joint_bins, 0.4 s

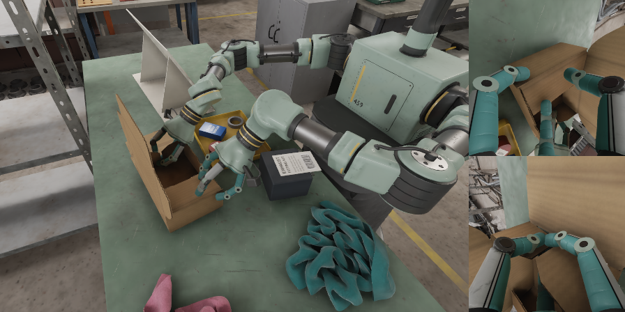R joints 84 36 -84 87 -149 72 62, 719 -199 883, 70 7 -71, -67 42 -61, 1, tips 0 -9 144, 5 1 142, -11 1 144. L joints 98 15 -91 89 -145 91 75, 655 10 948, 62 -7 -78, 73 43 54, 57, tips 0 35 146, 31 -17 147, -33 -21 147. Torso joints 251. Base. Camera 809 388 1460, -36 -61 -71, -87 49 3

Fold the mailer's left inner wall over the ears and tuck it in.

128 128 128 128 128 128 128 0 128 128 128 128 128 128 128 128 128 128 124 129 118 128 129 130 112 128 131 128 132 125 128 126 128 127 128 128 128 128
